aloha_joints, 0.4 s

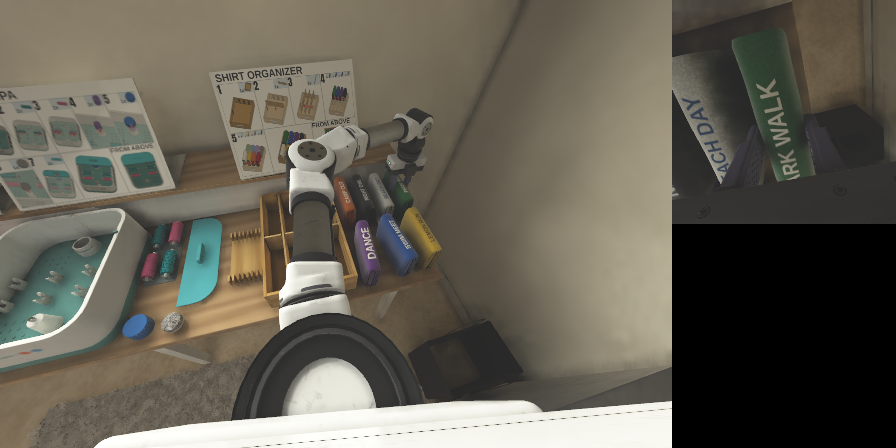R joints -9 96 99 68 81 84 113, 821 -263 111, 0 0 -100, 17 -99 0, 39. Torso joints 637. Base. Camera 246 -5 642, 62 -4 -78, -7 -100 0
[-0.156, 1.674, 1.732, 1.181, 1.415, 1.463, 1.966, 0.35, 0.637, 0.000, 0.000, 0.000]

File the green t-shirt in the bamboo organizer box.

[-0.155, 1.787, 1.656, 1.147, 1.341, 1.585, 1.989, 0.24, 0.637, 0.000, 0.000, 0.000]
